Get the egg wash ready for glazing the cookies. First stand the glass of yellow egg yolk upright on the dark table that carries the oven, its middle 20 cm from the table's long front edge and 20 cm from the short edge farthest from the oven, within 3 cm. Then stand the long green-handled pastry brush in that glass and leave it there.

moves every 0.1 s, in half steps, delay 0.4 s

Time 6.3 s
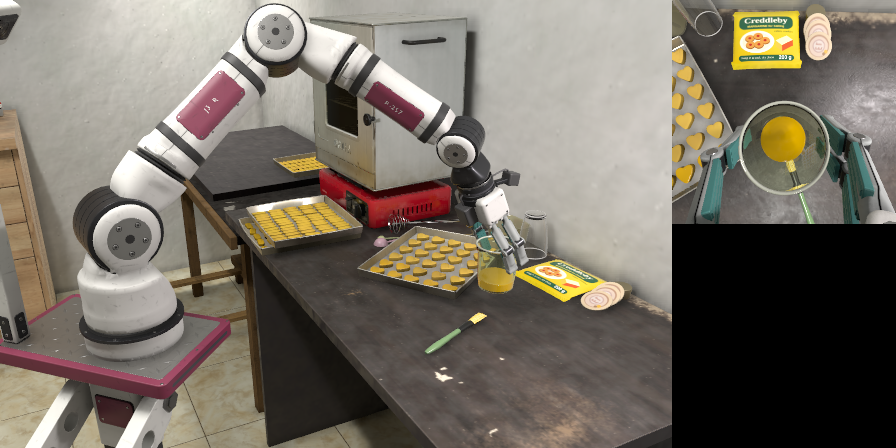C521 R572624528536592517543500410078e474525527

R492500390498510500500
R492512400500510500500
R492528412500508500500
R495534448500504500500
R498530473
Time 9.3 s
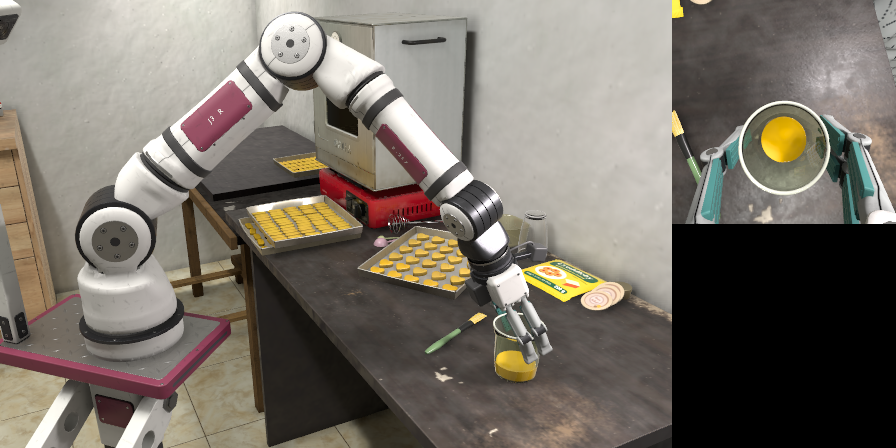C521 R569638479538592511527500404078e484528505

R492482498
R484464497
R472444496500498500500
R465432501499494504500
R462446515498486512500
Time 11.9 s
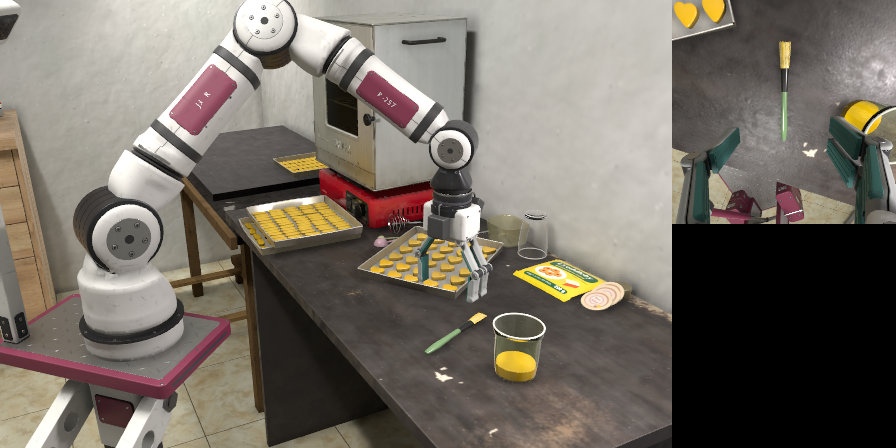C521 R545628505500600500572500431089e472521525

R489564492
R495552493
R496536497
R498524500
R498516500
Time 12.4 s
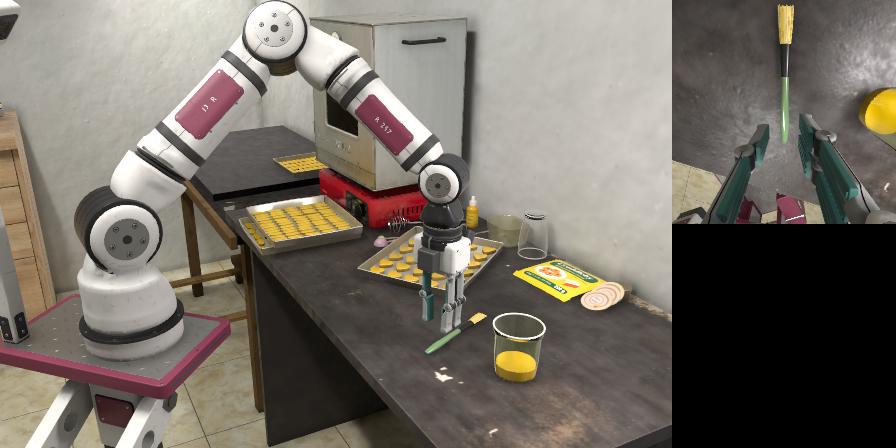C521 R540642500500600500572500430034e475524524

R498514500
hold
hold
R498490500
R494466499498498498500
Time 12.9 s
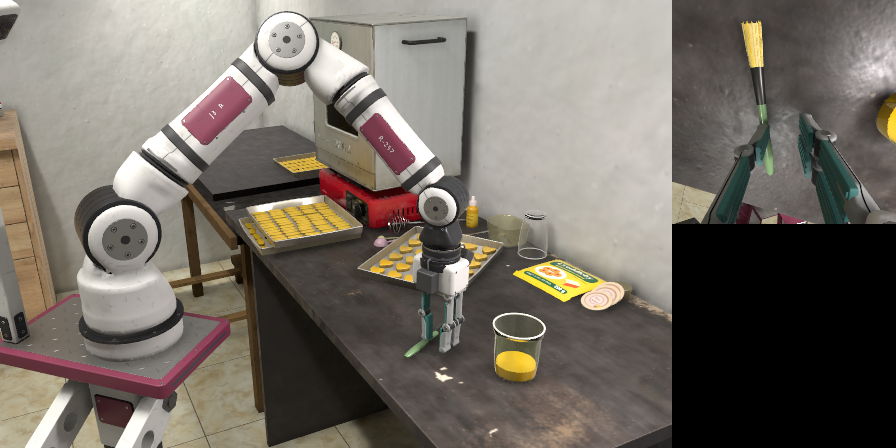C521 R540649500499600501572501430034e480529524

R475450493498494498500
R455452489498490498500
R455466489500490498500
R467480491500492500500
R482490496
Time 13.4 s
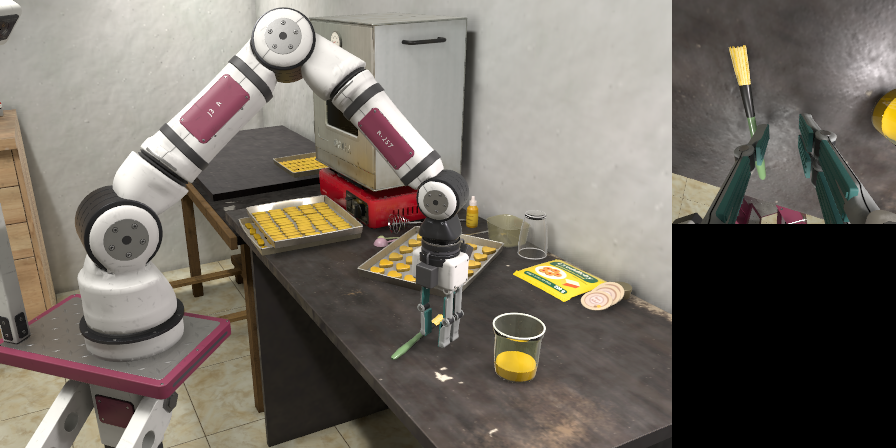C521 R539645500499600500573501431034e478527523

R492494498
hold
hold
hold
hold
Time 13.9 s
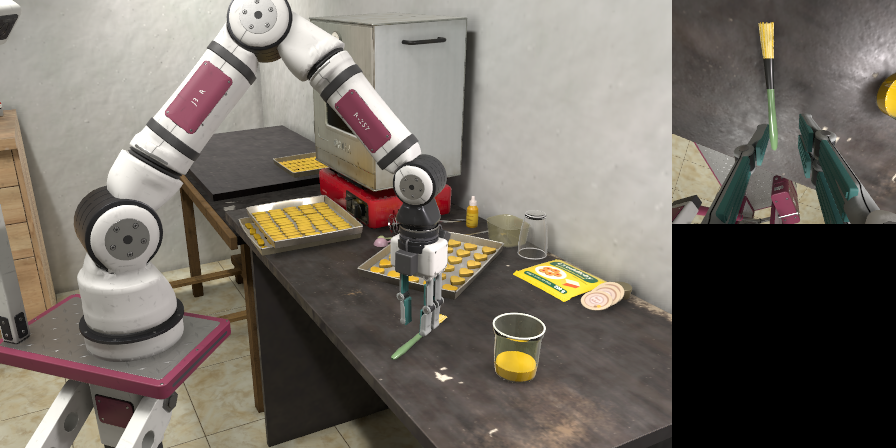C521 R530639498500600500577500436034e470519521

hold
R500498498
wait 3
R484498497500498500500
R472504496500496500500
R470520496500494500500
R475538495500494500500
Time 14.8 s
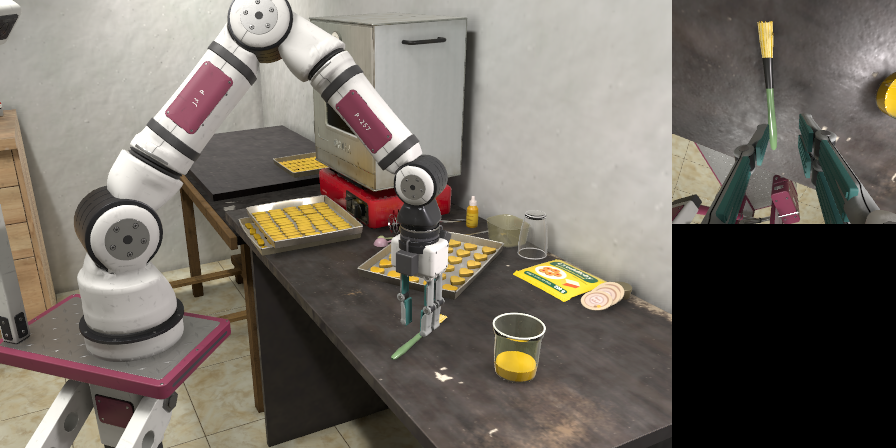C521 R530639498500600500577500436034e470519521

R484542497500494500500
R494532499
R498524500
R498516498
R498506498
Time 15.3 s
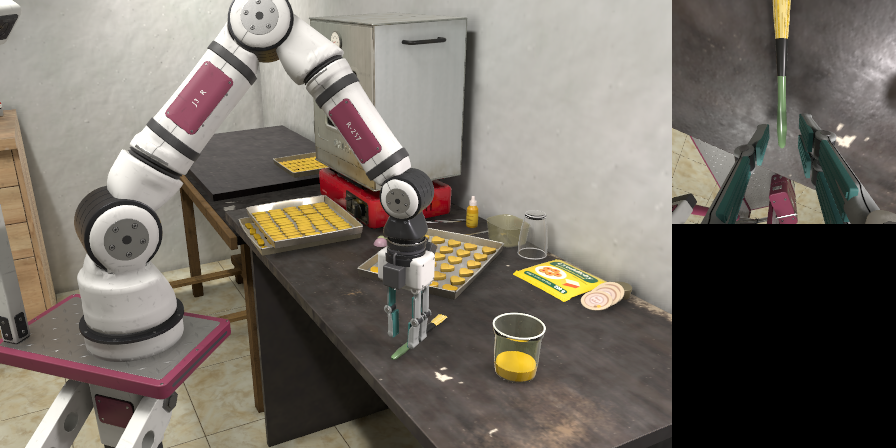C521 R525646497500600500580500440034e470518520

hold
hold
R500498500500500500466
hold
hold
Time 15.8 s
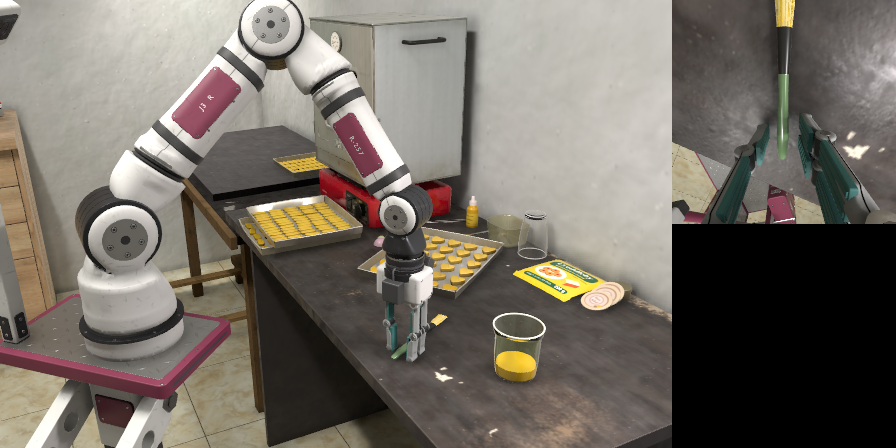C521 R524651497500600500580500440034e474522520

hold
hold
hold
R498486500
R500470498
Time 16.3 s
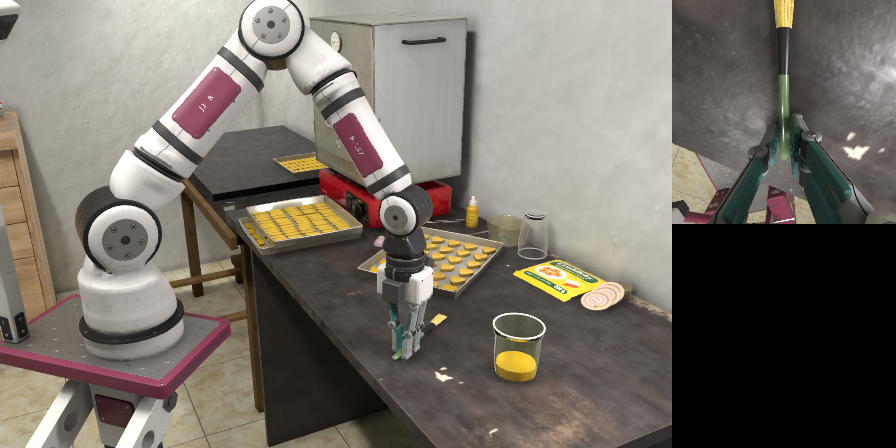C521 R524651497500600500580500440013e474522520

R505448495498494502500
R512430490493486505500
R515430487486480509500
R519440488483474511500
R521448486481470510500
R522452482480470508500
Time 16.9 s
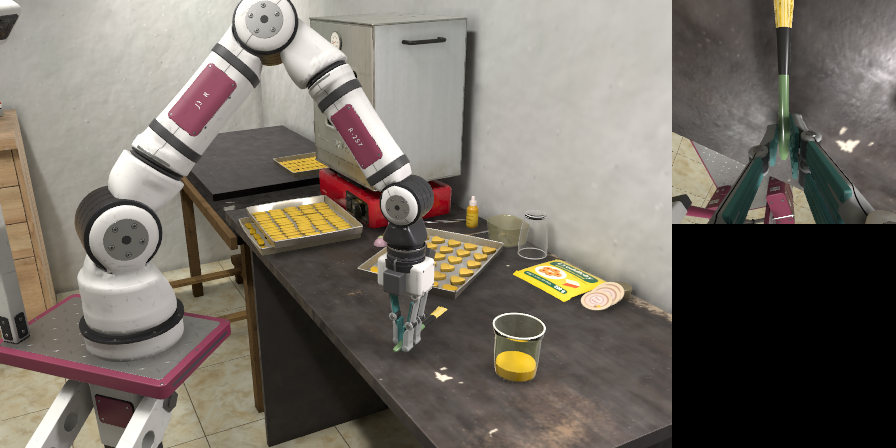C521 R525645496499600499582500442012e471519521

R522454484478470508500
R524456485480472508500e497504514
R528456483478472506500
R529456479479472504500
R528458481479470502500
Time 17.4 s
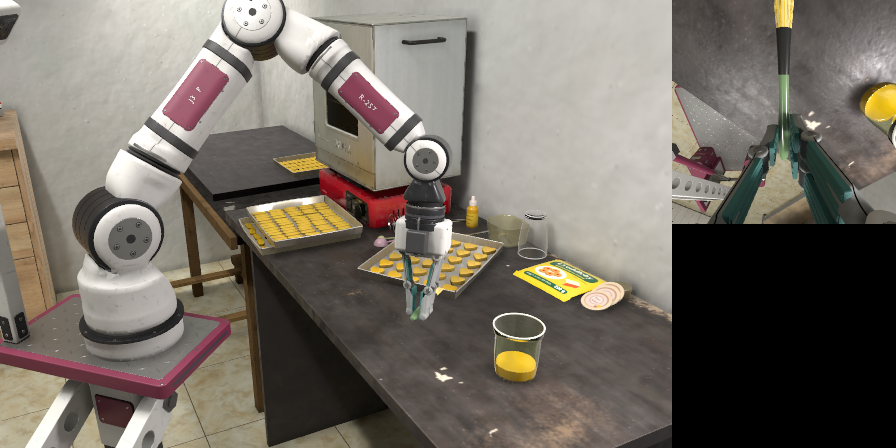C521 R531629493494598483593500464012e467518526

R531460480479470502500
R533462480480470500500
R535462481480472500500
R535462481478472497500
R535462479478470495500
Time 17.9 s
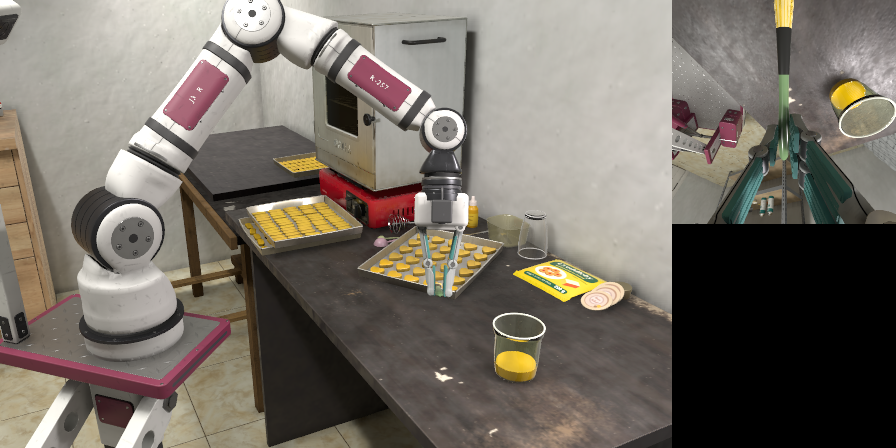C521 R539618488496593463600500490012e466519530

R536464477478470495500
R537466477479470494500
R539468478481472492500
R539468478481470492500
R540470476479470492500
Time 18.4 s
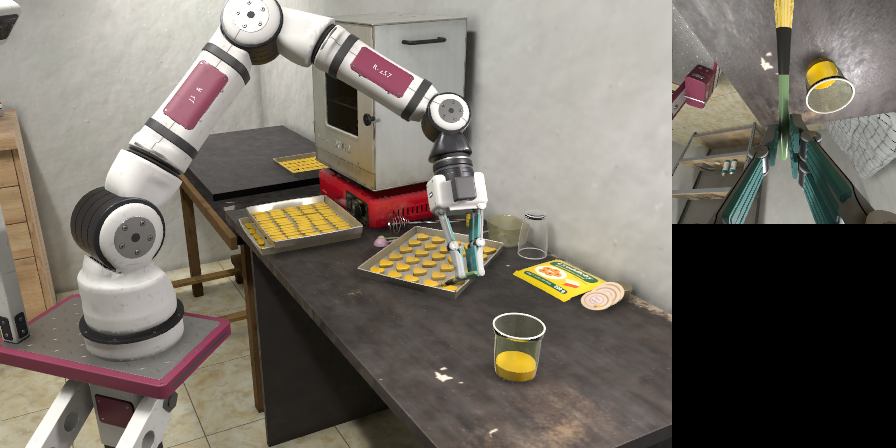C521 R549608483510583446598500519012e465520533

R542472476480470490500
R541474478482472488500
R541476478482472486500
R548480473484470487500
R553484470486472489500
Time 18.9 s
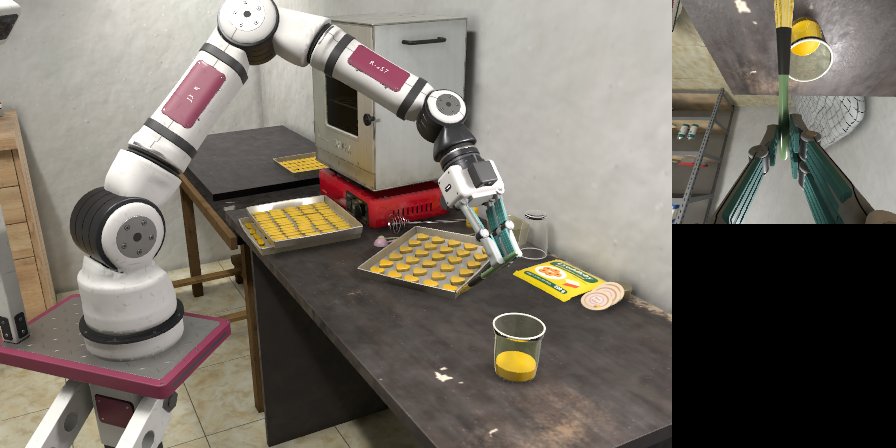C521 R560601477532571437589500545012e463521536

R551488472490480490500
R542494476493490492500
R526498483
R510500492500498498500
R500498498
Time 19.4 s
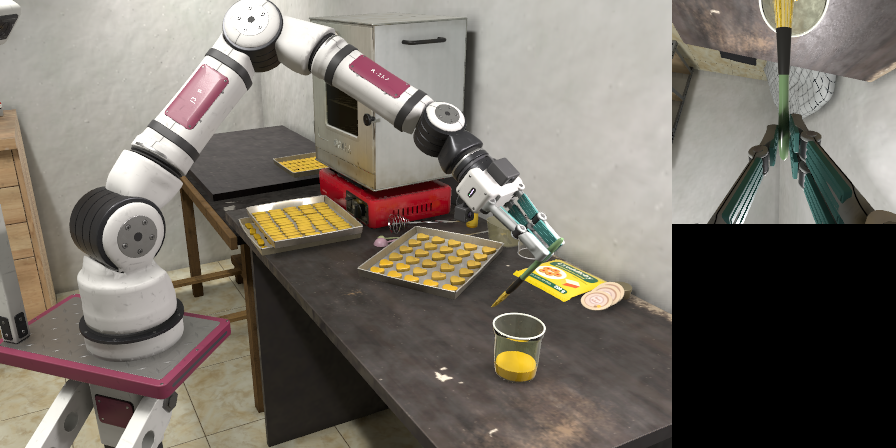C521 R573596470555557439574501567012e466524539

hold
hold
R496510501
R491530504
R488552508
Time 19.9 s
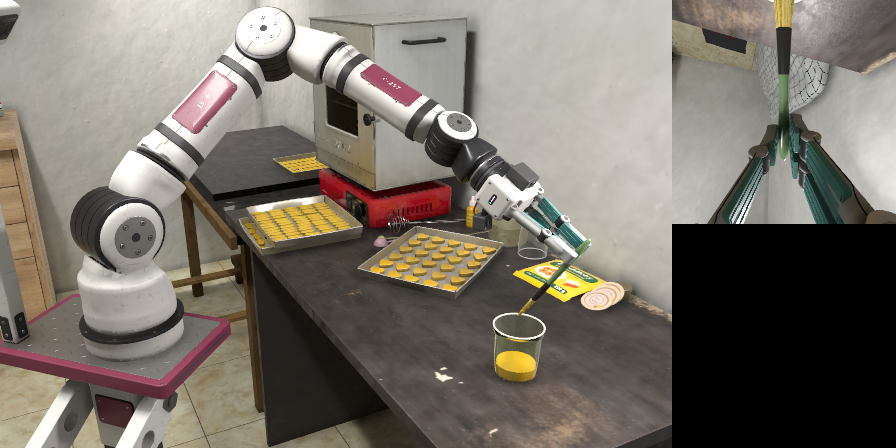C521 R580596467560553440570500571012e470528538

R485566511
R485572513
R485566511
R488552510
R491536506
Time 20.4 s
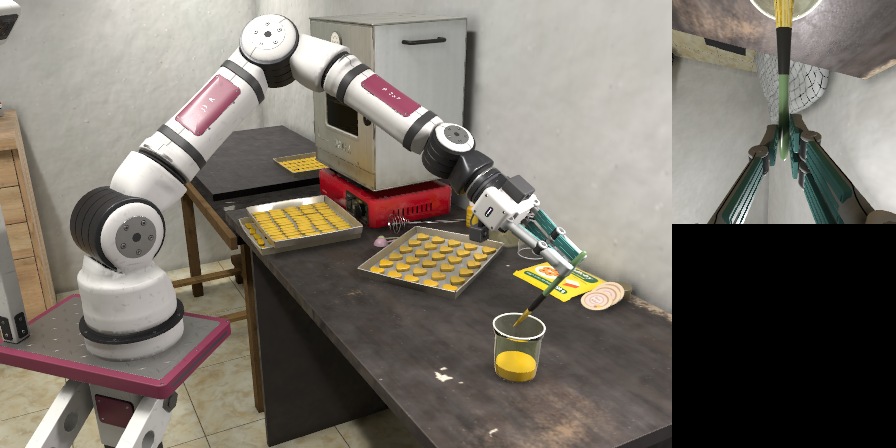C521 R579603468560553440571500571012e472532541

R493522503
R495516503
R496508501
hold
hold
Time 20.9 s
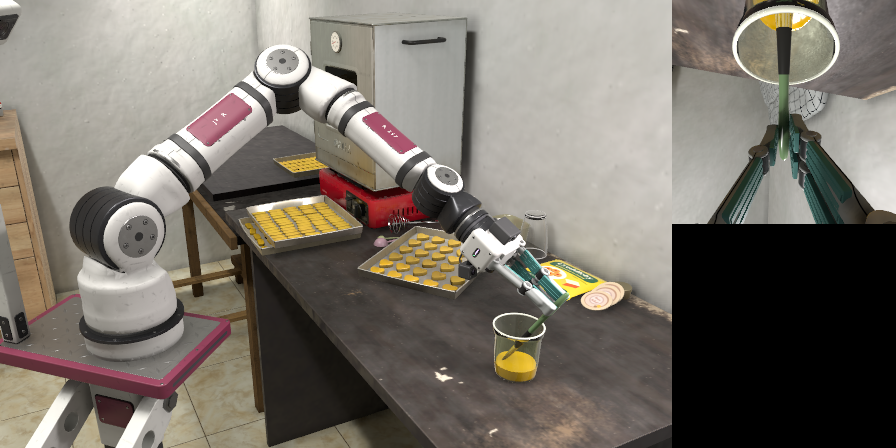C521 R576619471560553440571500571012e475545551

hold
R498496498500500500540
R498496498500500500540
R498496500500500500540
R498496500500500500527
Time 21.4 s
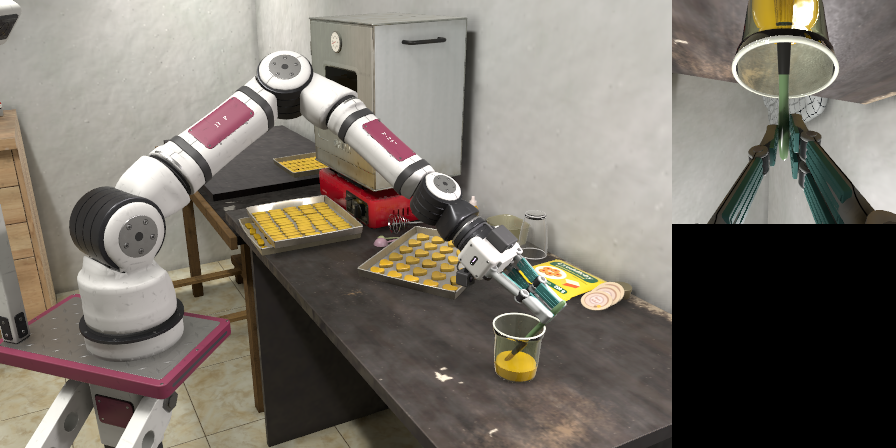C521 R575622472560553440571500571012e475547552

hold
hold
R493492503
R485484511
R475472521502500502500
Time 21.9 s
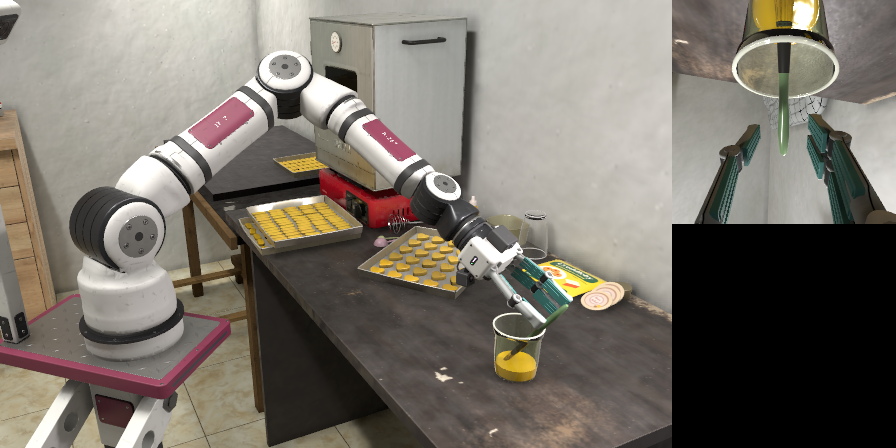C521 R575622472560553440571500571054e475547552

R465458531505500505500
R459446538510500510500
R457438540517500516500e446380425
R462434535519502518500
R467432530519502518500
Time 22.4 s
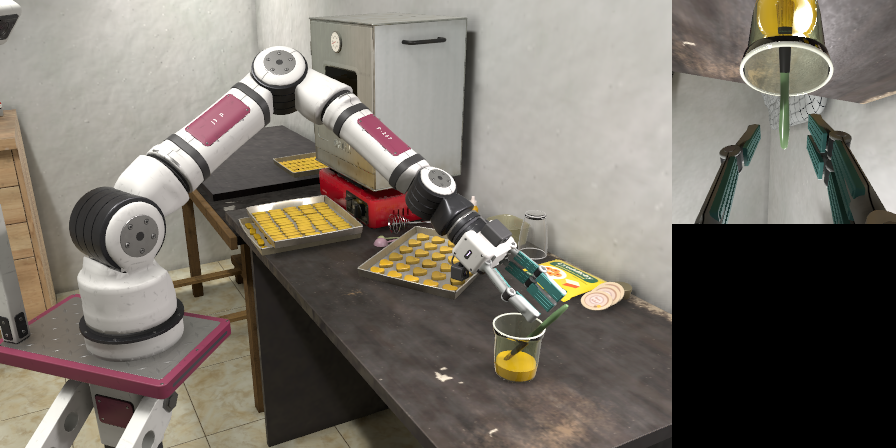C521 R572619474560554440571500571054e472544553

R474444525515500515500
R483456513510500510500
R491474506
R496486501
hold
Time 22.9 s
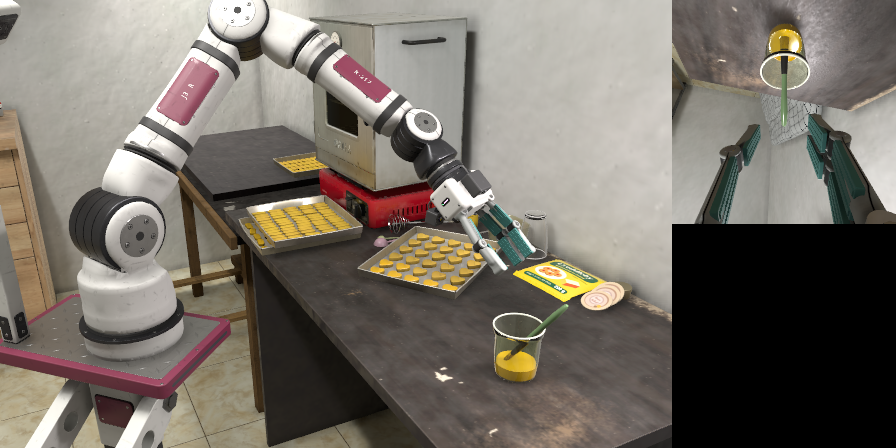C521 R562604485551569449571500571054e458517536

hold
hold
hold
hold
hold
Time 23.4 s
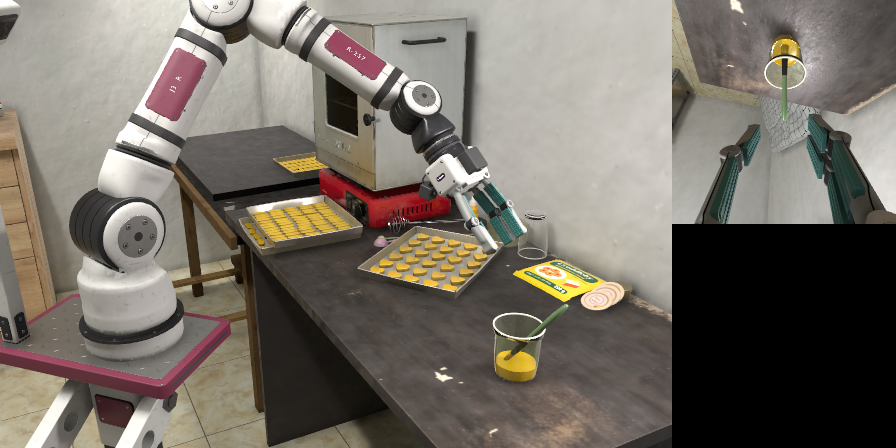C521 R560598487548573452571500571054e454511529

hold
hold
hold
hold
hold
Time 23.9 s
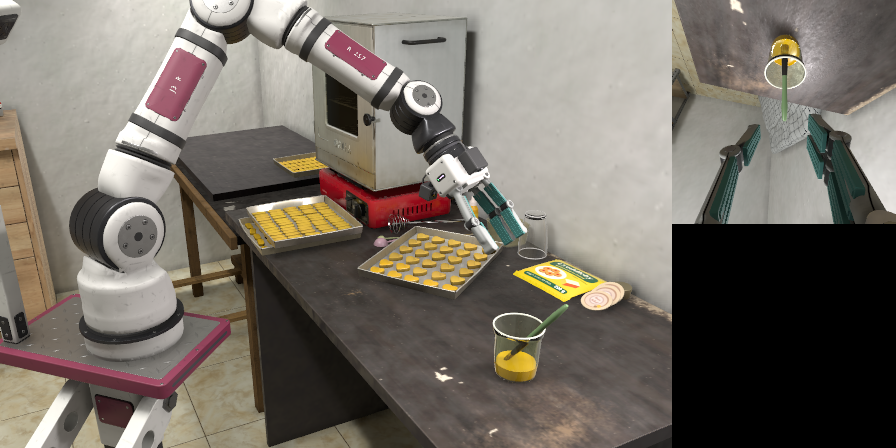C521 R560598487548573452571500571054e454511529

hold
hold
hold
hold
hold
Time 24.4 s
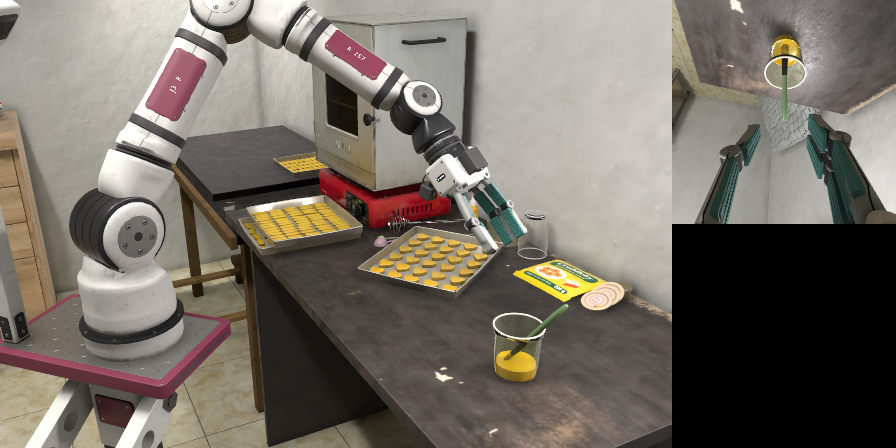C521 R560598487548573452571500571054e454511529

hold
hold
hold
hold
hold
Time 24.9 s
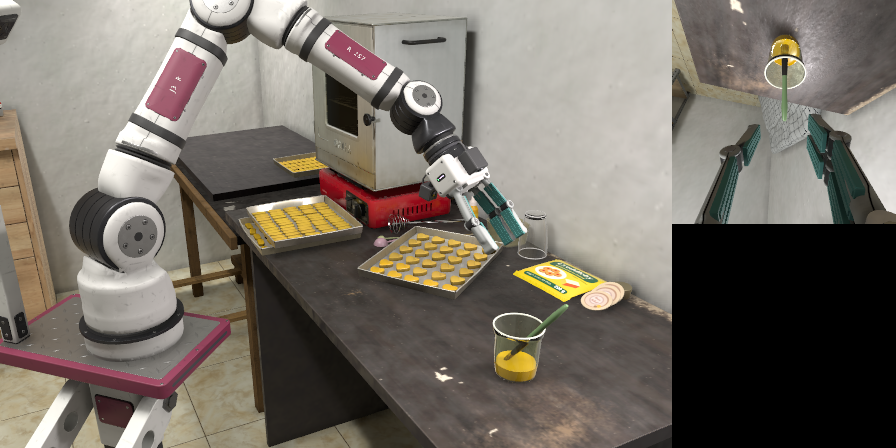C521 R560598487548573452571500571054e454511529

done
